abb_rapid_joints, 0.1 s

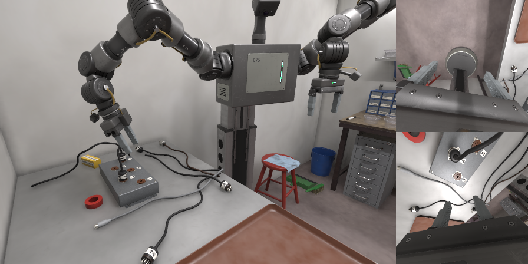R joints 124 41 103 101 66 35 70, 229 -623 1005, 3 37 -93, -88 44 15, 52. L joints 128 10 -111 128 -56 21 -153, 380 78 1089, 0 0 -100, 0 -100 0, 110. Torso joints 773. Base. Camera 955 -633 1283, -89 32 -32, 34 94 -2
T_ROB_R: MoveAbsJ [124.4,40.9,102.9,101.1,66.2,34.5,70.0], vmax, fine, tool0;
T_ROB_R: g_MoveTo 51.8;
T_ROB_L: MoveAbsJ [127.8,9.8,-111.5,127.9,-55.9,20.9,-152.7], vmax, fine, tool0;
T_ROB_L: g_MoveTo 110.0;
Set_torso [772.5];
Set_base [0.0,0.0,0.0];

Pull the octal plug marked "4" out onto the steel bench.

T_ROB_R: MoveAbsJ [125.8,52.1,103.5,86.6,69.9,41.5,64.5], vmax, fine, tool0;
T_ROB_L: MoveAbsJ [127.8,9.8,-111.5,127.8,-56.0,21.0,-152.7], vmax, fine, tool0;
